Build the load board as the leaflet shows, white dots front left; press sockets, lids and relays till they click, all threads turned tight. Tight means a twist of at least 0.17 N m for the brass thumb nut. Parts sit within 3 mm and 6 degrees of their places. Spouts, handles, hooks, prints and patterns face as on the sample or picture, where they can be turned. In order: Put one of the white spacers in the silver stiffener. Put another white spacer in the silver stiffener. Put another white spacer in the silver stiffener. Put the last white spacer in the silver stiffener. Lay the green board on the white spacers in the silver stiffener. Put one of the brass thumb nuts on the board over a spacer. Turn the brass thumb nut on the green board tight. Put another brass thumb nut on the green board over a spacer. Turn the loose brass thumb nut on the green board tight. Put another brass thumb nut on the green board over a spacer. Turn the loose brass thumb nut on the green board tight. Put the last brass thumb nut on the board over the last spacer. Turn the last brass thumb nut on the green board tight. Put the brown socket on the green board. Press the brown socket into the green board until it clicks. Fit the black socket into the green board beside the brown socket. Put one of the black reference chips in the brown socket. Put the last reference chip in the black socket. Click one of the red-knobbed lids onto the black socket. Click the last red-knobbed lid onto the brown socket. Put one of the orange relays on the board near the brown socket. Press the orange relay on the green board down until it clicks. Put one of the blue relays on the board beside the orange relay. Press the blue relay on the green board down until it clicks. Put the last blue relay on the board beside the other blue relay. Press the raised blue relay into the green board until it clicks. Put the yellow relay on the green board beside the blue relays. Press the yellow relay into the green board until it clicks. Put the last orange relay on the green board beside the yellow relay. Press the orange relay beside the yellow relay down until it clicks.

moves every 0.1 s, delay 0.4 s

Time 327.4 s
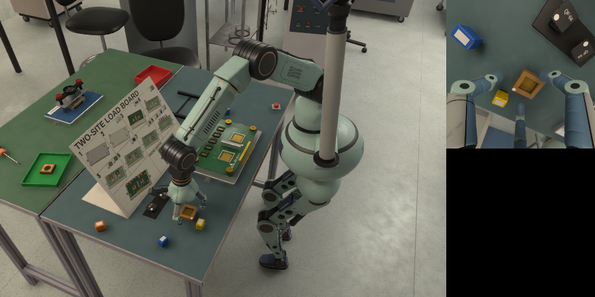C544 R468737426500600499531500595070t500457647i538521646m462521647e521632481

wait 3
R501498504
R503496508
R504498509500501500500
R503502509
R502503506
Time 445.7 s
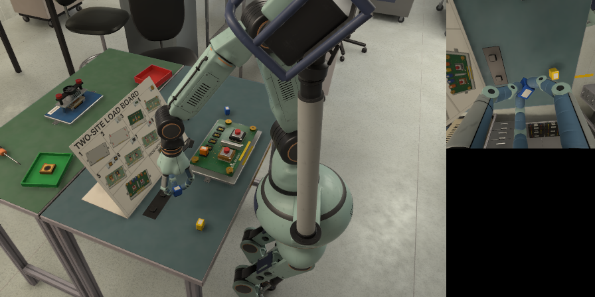C544 R463718442498600496543497410016t500495645i519510646m481510646e525595454

R519500558500521499500
R519501558500521499500
R519502558499521499500t500510494m519491490
R519504558499521499500
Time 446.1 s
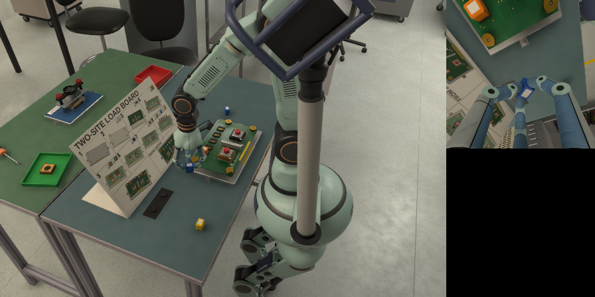C544 R473718470497600494507494400016t500495645i519510646m481510646e532593458

R518508555500520498500
R514517544500516498500
R509524531500511499500
R505522517501506499500
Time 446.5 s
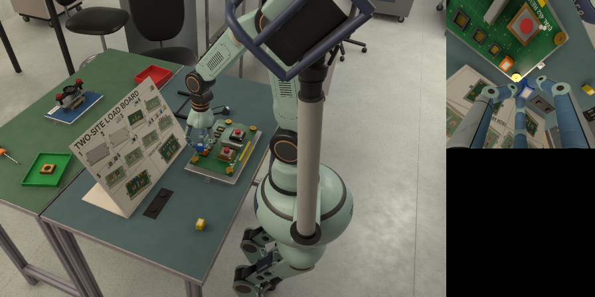C544 R481719492496600492479492403016t500495645i519510646m481510646e531594462

R502517507
R501509501
R501503500500500500500
R500500500
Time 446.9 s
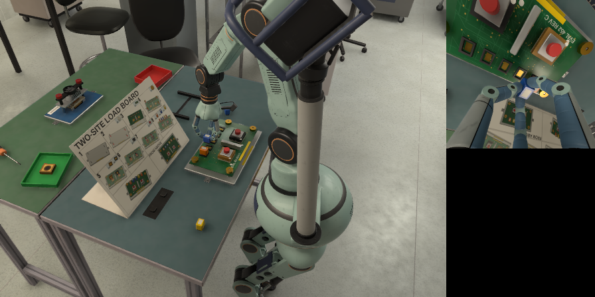C544 R485727507496600492462491408016t500495645i519510646m481510646e524597471

hold
Rt500509495i481490490
hold
hold
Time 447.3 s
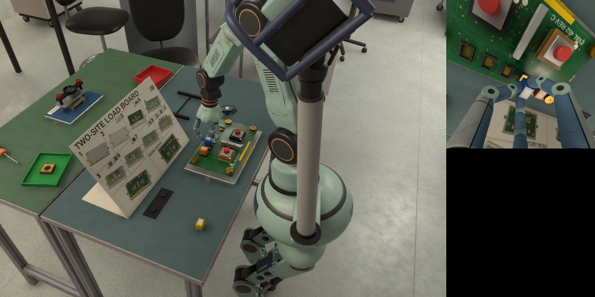C544 R486730507496600492461492408016t500495645i519510646m481510646e522598473

R500501500499500501500
R500504501497500502500
R500506501497500502500
R500506500498500501500
R500505500
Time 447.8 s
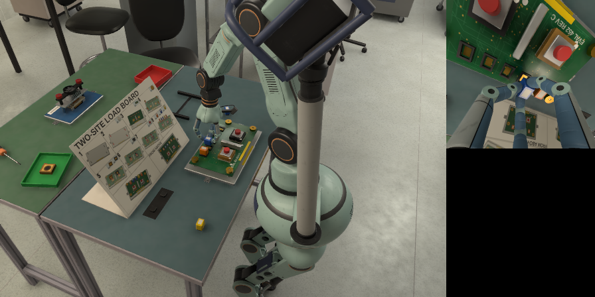C544 R485730507496600492462491408016t500495645i519510646m481510646e522598473

R500505500
R500506500
R500507500
R499508499i480492490
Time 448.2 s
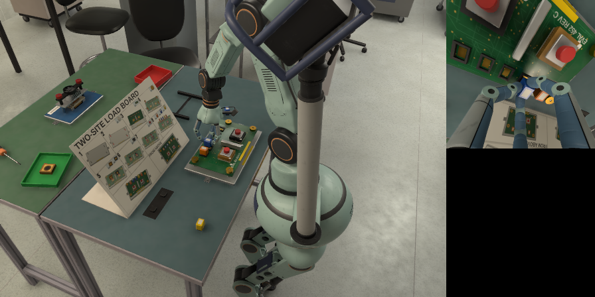C544 R485732507494599489462487408016t500495645i520510646m481510646e521599475

R499510499
R499510498t500512493i481492491
hold
hold
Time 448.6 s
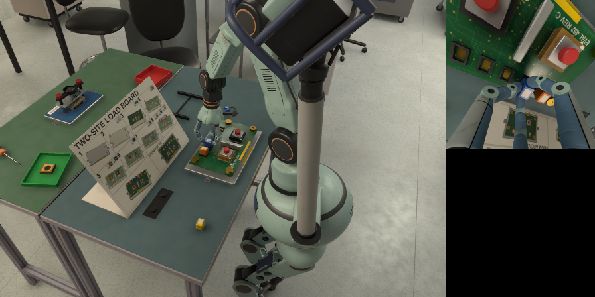C544 R486733507494599489462487408016t500494645i520508645m482509645e520600476

R499506497t500513493i480493491m519491491
Rt500518489i474489486m525488486
R498506495t500518488i473489485m526488485
R498508495
R498509495
R498510495
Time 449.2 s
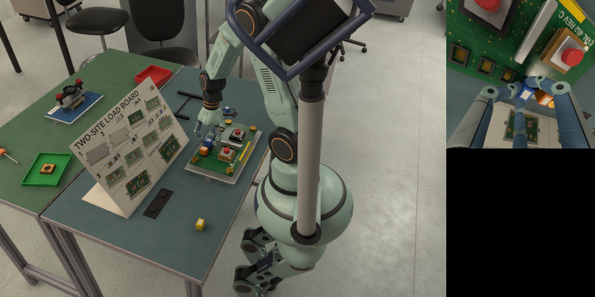C544 R486734508494599489462487408015t500495645i519507645m482508645e519600477

R498511495
hold
hold
R498506495t500516491i478491489m522491489
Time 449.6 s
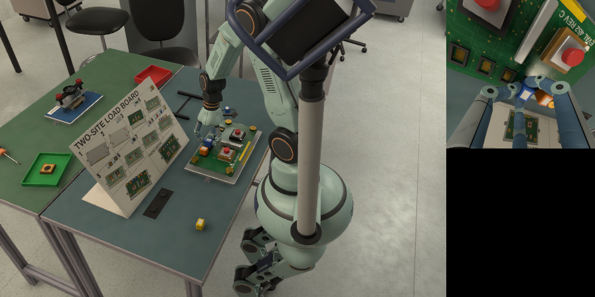C544 R486735508494599489462487408014t500494644i519506644m482507644e519600477

R498503495t500507496i490497496m510496496
R498502495t500499500i500501500m500501500
Rt500498499i502502500m498502500
Rt500497499i503503500m497503500
Rt500483500i509509501m491509501
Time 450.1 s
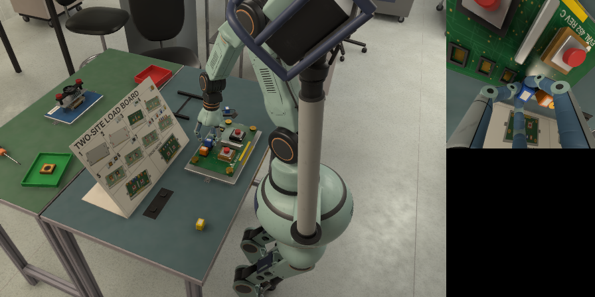C544 R485735508494599489462487408014t500494645i520505644m482506644e519600477

Rt500479501i510511502m490510502
R500499499t500482501i505508502m494507502
R500495500t500494501i498503501m500501501
R500491500t500501501i494499501m504498501
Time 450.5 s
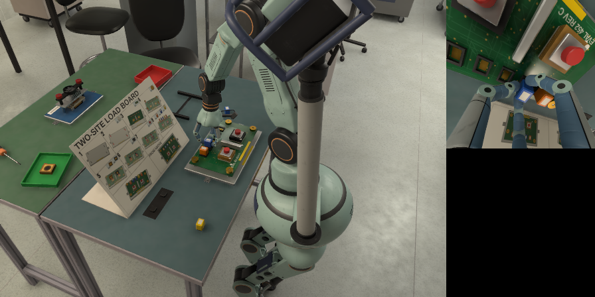C544 R485735507494599489462487408022t500489645i523506644m479508644e519600477

R500486500
R500484500m503499500
R499486497504500498500
R498490495507500497500t500505500i495498500m505498500
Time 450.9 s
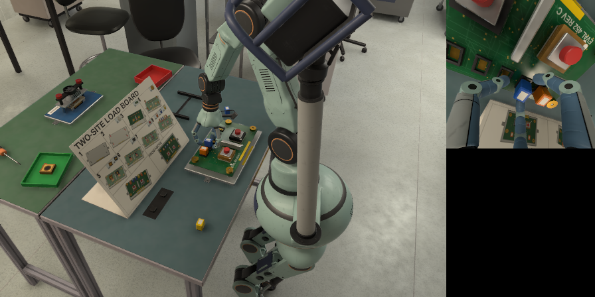C544 R485734506494599489462487408046t500470646i528515646m472515646e520600476

R498494494507500497500i495498500
R499497496506500497500t500505500i495497500m504498500
Rt500505500i495497500m505497500
Rt500505500i496497500m505497500
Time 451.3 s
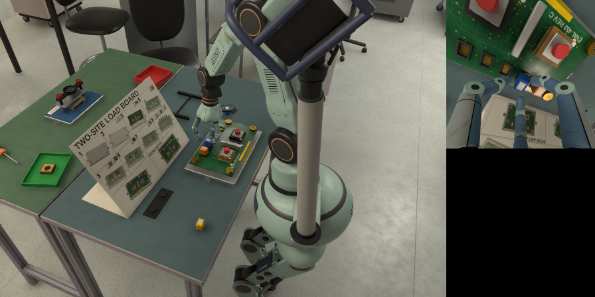C544 R485728506496600493462492408039t500473647i524514647m476514647e524597470

R500500500t500505500i495497500
Rt500505500i495497500m505497500
Rt500505500i495497500m505497500
Rt500505500i495497500m505497500
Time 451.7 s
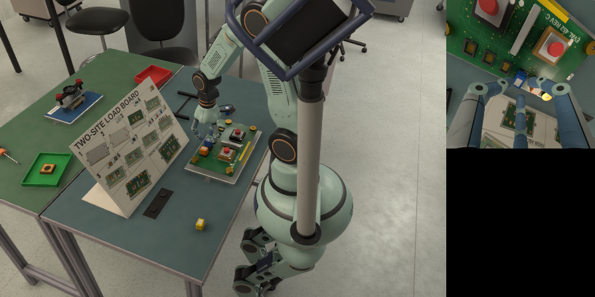C544 R485726505499600500461499408026t500479647i518511647m481511647e525596468

Rt500505500i495497500m505497500
Rt500505500i495497500m505497500
Rt500505500i495497500m505497500
Rt500505500i495497500m505497500
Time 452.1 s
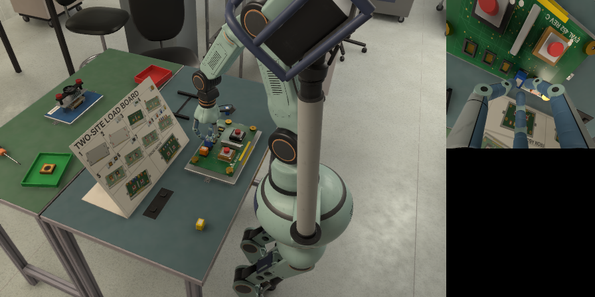C544 R485726504499600500461499408014t500485647i513507647m487508647e525596468

R500502500i497498499m504498499
R500503501t500505497i493496496m506496496
R500504501t500505497i493496496m507496496
R500504501
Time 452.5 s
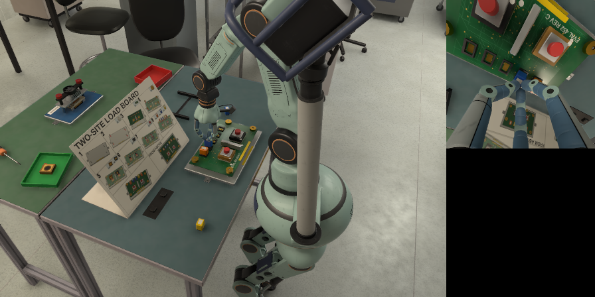C544 R485726504499600500461499408001t500492647i507504648m492505647e525596468

R500503499
R500503499
R500504499t500505498
R500506499
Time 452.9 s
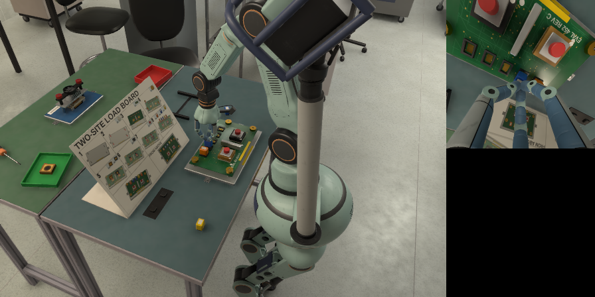C544 R485728505499600499462499408000t500493647i506504647m493504647e524597469

R500508499m506497497
R500510499t500504498
R501511500i495497498
R502512500t500505497i494496497m508496496
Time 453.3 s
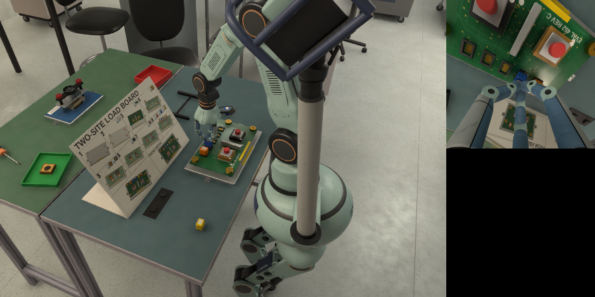C544 R485728504499600500461499408000t500492647i506503647m493504647e524597469

R501512500t500510495i488493493m513493492
Rt500512494i485490491m515490491
hold
Rm515491491
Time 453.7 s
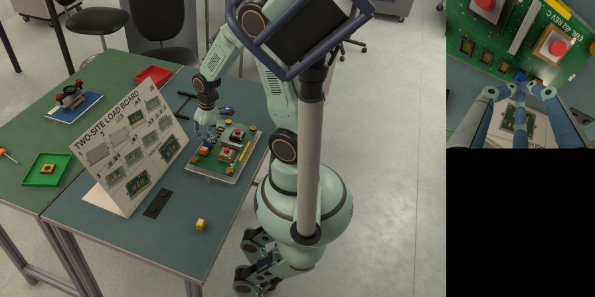C544 R485730504499600499461499408000t500493646i506504647m494504647e523597470

R500508501i485491491
R500505501t500508496i489493493m511493493
R500502501t500501498i497498497m503498497
R500497501t500495500i504502500m496502500
R500493502t500495500i505502500m496502500
R503491507500503500500
R505491515500507500500
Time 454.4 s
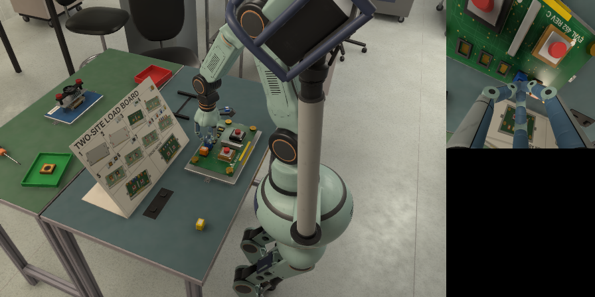C544 R485730504499600499461499408000t500494646i506504647m494504647e523597470

R508493526500511500500
R511496537500515500500t500495500i504503500m495503500
R515498545500519499500t500483500i514508500m485508500
R516499550501522499500i514508500
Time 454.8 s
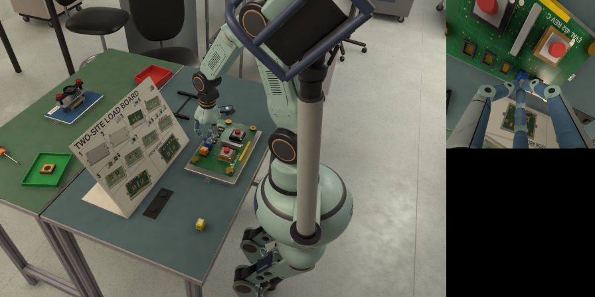C544 R485727506499600499458499409007t500489646i510506646m490506646e525596469

R516500552501523500500m489506500
R517501553500524500500
R517501553500523499500
R517501553501523499500
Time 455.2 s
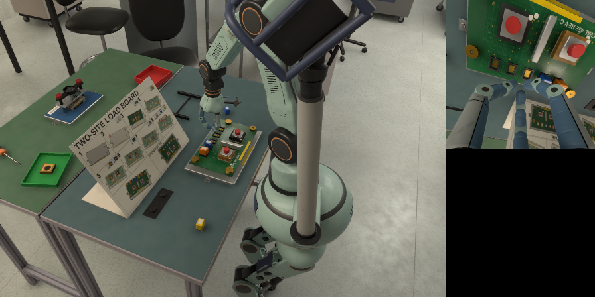C544 R492725526499600499434499425031t500475647i520511646m480511646e524598477

R516502551501522500500
R516505549501521500500
R513512540501518499500
R509517528501513499500
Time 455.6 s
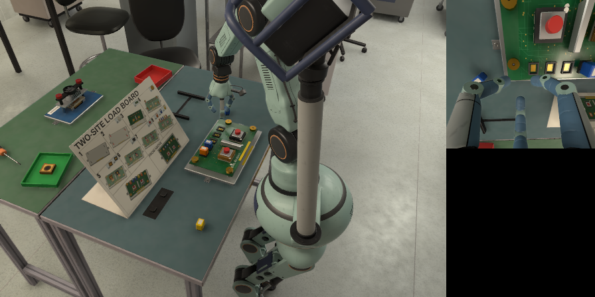C544 R498725547499600499414499449041t500472646i525514646m475514646e523604491

R505517516501507500500
R501513506
R500507501501501500500
R500502500
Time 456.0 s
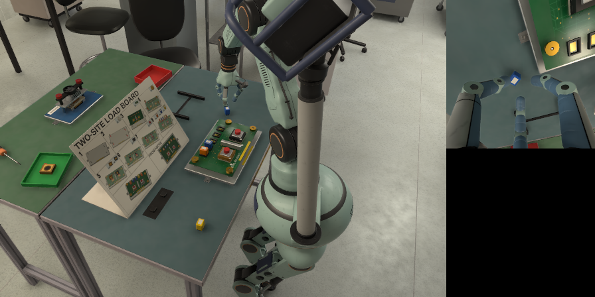C544 R505729567500600499402499479041t500472646i525514646m475514646e523611504

hold
hold
hold
hold
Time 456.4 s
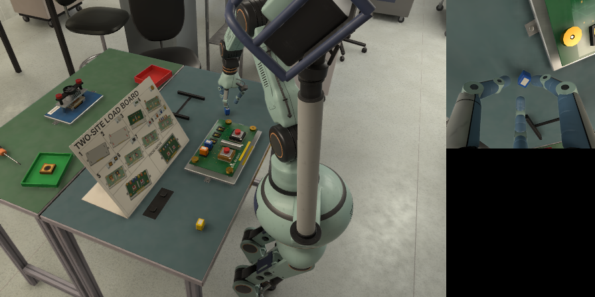C544 R505733569499600500402499481041t500472646i525514646m475514646e523613506

hold
R500504500
R501509499
R501514499
R501515499
R500513500
R500510499
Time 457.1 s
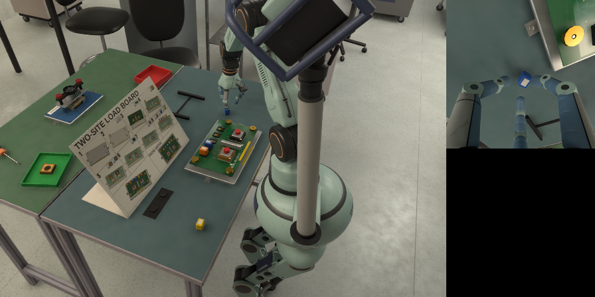C544 R506735569499600500402499481041t500472646i525514646m475514646e522614507

R500505500
R500502500
hold
Rt500505500i496498500m504498500
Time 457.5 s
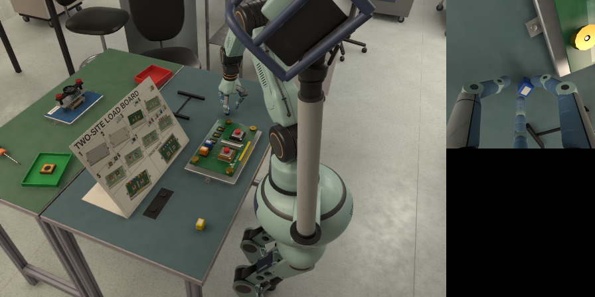C544 R506741569499600500402499481041t500472646i525514646m475514646e521616510

hold
Ri496498500m504498500
Rt500505500i496498500m504498500
Ri496498500m504498500
Rt500505500i499500500m500501500
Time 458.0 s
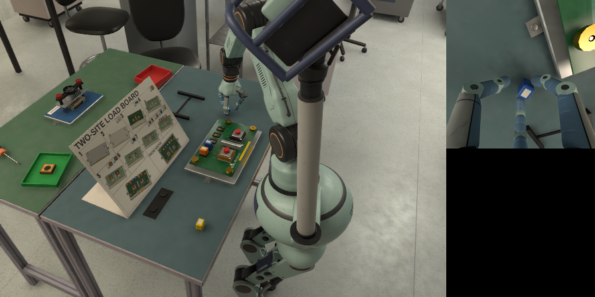C544 R506741569499600500402499481038t500474646i524514647m477513646e521617510

Rt500505500i500501500m500501500
Rt500505500
Rt500505500
Rt500505500
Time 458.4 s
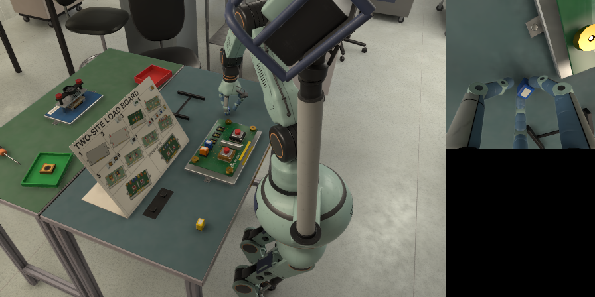C544 R506741569499600500402499481029t500479646i521512647m479512647e521616510

Rt500505500
Rt500505500
Rt500505500
Rt500505500
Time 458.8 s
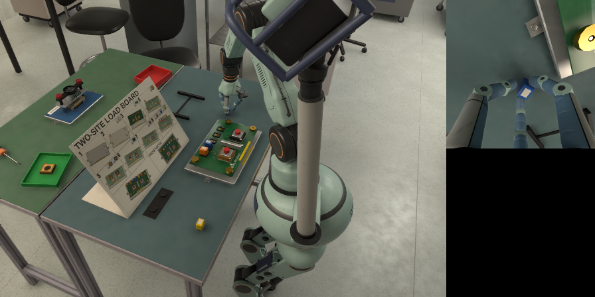C544 R506741569499600500402499481027t500485646i521512647m479512647e521616510

Rt500505500
Rt500501499i496498499m504498499
Rt500503497i492495496m508495496
Rt500506495i488492494m512492494
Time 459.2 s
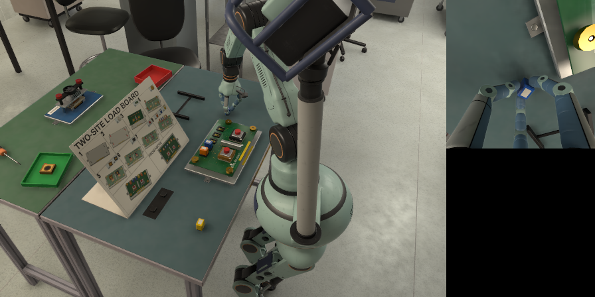C544 R506741569499600500402499481023t500492647i521512647m479512647e521616510

Rm511494495
Ri489495496
hold
hold
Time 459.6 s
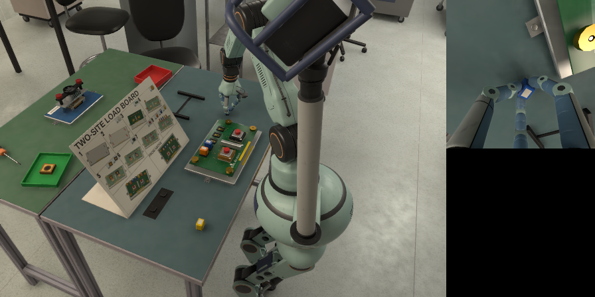C544 R506741569499600500402499481019t500494646i520511646m480511646e521617510

R499494500
R499488499500499500500
R499479495500497500500
R497473489499494500500
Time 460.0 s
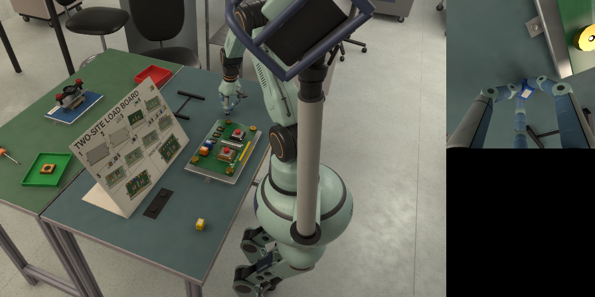C544 R506741569499600500402499481018t500494645i520511646m480511646e521617510

R493474477499488500500
R489479465499481500500
R487488456499476501500
R485495450499473501500
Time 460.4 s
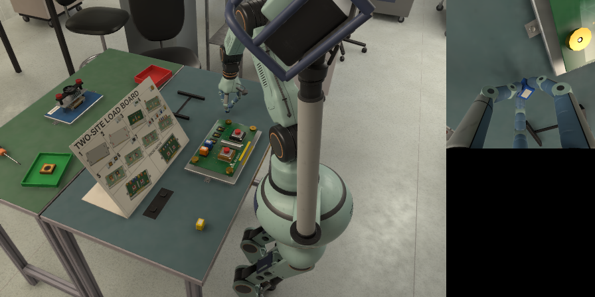C544 R505734567499600500402499478018t500494645i520511646m480511646e523612505

R484499448499473501500
R484500449499473501500
R485500451498473501500
R486501453498475501500
